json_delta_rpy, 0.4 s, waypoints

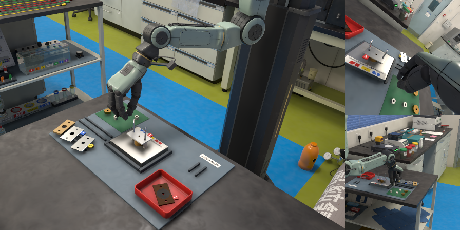R 540 -108 61, 0 0 -100, 100 -9 0, 2, tips 19 45 149, 31 66 150, 8 67 150, -13 50 70. Base. Camera 1066 585 641, -61 -57 -56, -71 70 8

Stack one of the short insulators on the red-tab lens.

{"arm": {"position": {"x": 17.4, "y": 62.4, "z": 60.7}, "rotation": {"roll": 0.1, "pitch": 0.4, "yaw": 19.1}, "grip": 0.00, "thumb": {"thumb_x": 0.7, "thumb_y": 8.2, "thumb_z": -2.6}, "index": {"index_x": -1.1, "index_y": -4.6, "index_z": -1.7}, "middle": {"middle_x": -0.2, "middle_y": -4.2, "middle_z": -1.8}, "ring": {"ring_x": 0.0, "ring_y": 0.9, "ring_z": -2.4}}}
